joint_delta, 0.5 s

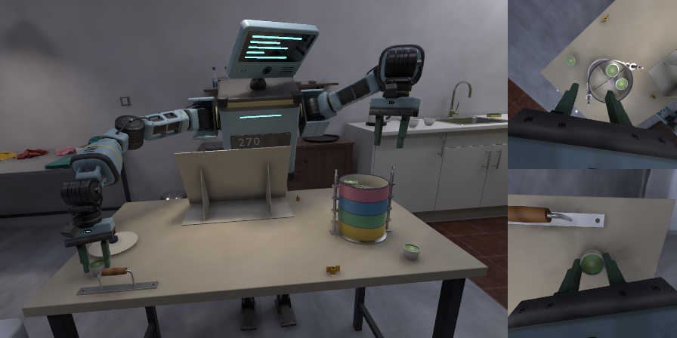R joints 113 47 -121 50 -67 60 -17, 611 -506 848, 13 4 -99, 26 -97 0, 39. L joints 149 46 -119 83 117 -84 -22, 557 319 1127, 9 -11 -99, -80 -60 0, 50. Torso joints 442. Base. Camera 1261 -95 1287, -96 5 -29, 7 100 -5

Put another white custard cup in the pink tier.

R564515471537503526516496 L503501501501500498500500 T499
